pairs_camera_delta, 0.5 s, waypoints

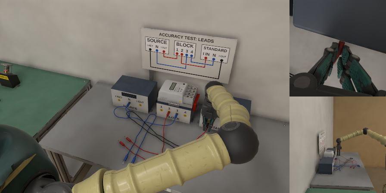R 327 153 1265, 3 79 61, 93 21 -31, 11. Base. Camera 975, -4 -79 -61

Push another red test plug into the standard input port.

position x=+3 y=-5 z=+6 rotation rx=+0.1 ry=+0.0 rz=-0.1 grip=-11
